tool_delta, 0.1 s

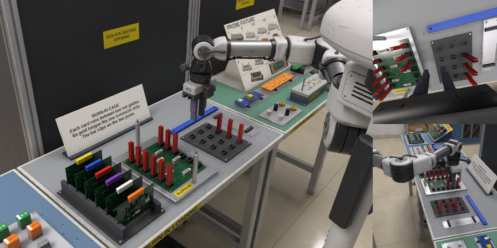R 65 612 1063, -1 100 -1, 65 1 76, 29. Base. Camera 737, 2 52 85, 100 -5 0

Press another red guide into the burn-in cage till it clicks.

R495556504499500500500
